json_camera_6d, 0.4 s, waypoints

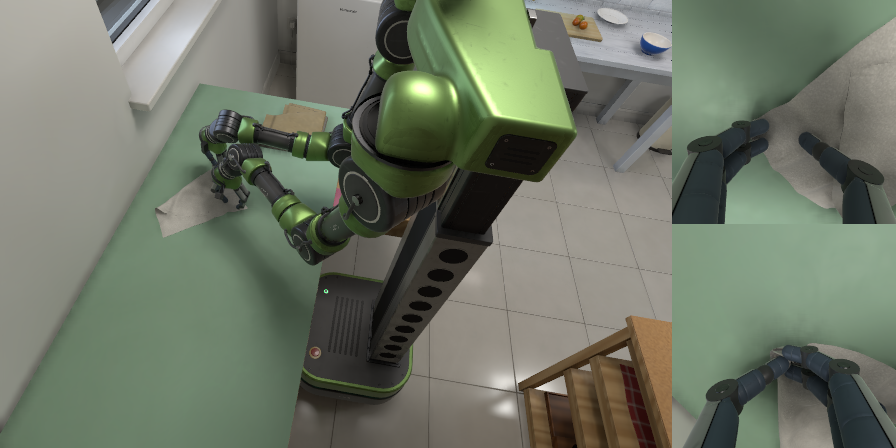R -405 -201 1338, -17 52 83, 82 55 -17, 0, tips 0 -4 141, 12 7 144, -12 6 144. L -334 -74 1277, -7 57 82, -97 -24 8, 32, tips 0 25 145, 12 -24 146, -12 -24 147. Base. Camera 1190, 9 -57 -82
{"right": {"position": [-0.405, -0.201, 1.338], "rotation": [0.547, -0.653, 0.524, 0.819, 0.547, -0.174], "gripper": 0.000, "thumb": [0.000, -0.004, 0.141], "index": [0.012, 0.007, 0.144], "middle": [-0.012, 0.006, 0.144]}, "left": {"position": [-0.334, -0.074, 1.277], "rotation": [-0.243, 0.785, -0.569, -0.967, -0.239, 0.084], "gripper": 0.032, "thumb": [0.000, 0.025, 0.145], "index": [0.012, -0.024, 0.146], "middle": [-0.012, -0.024, 0.147]}, "base": [0.000, 0.000, 0.000]}

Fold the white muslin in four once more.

{"right": {"position": [-0.405, -0.201, 1.339], "rotation": [0.547, -0.653, 0.524, 0.819, 0.546, -0.174], "gripper": 0.000, "thumb": [0.000, 0.007, 0.136], "index": [0.012, -0.003, 0.140], "middle": [-0.012, -0.004, 0.139]}, "left": {"position": [-0.333, -0.071, 1.280], "rotation": [-0.244, 0.784, -0.570, -0.968, -0.234, 0.093], "gripper": 0.000, "thumb": [0.000, 0.002, 0.137], "index": [0.012, -0.006, 0.141], "middle": [-0.012, -0.005, 0.141]}, "base": [0.000, 0.000, 0.000]}
